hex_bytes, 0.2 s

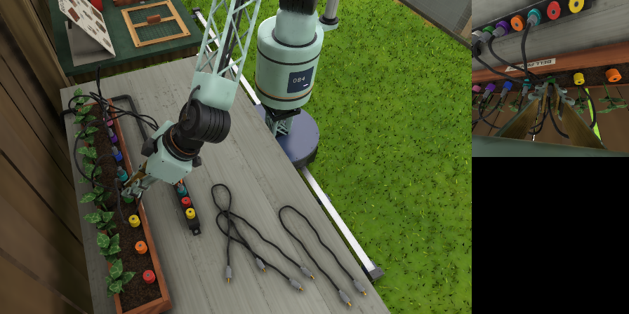R -288 784 509, -65 76 -1, 1 0 -100, 13. Camera 930, 0 79 62, 100 0 0

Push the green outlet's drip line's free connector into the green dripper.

83C801846800800800FFF
